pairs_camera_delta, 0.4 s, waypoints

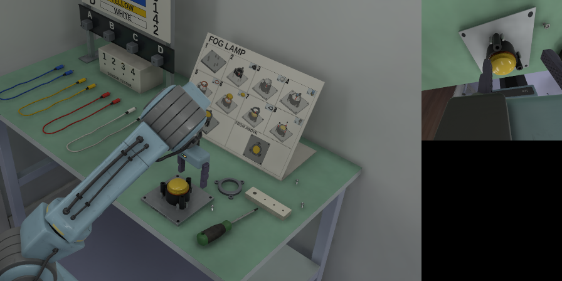R -73 74 1426, -6 80 60, 71 46 -54, 72. Base. Camera 1807, 5 -80 -60

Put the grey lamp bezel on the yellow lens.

position x=+110 y=+1 z=+71 rotation rx=-0.4 ry=+10.2 rz=+7.0 | base forward=+0 left=+0 turn_left=+0.0
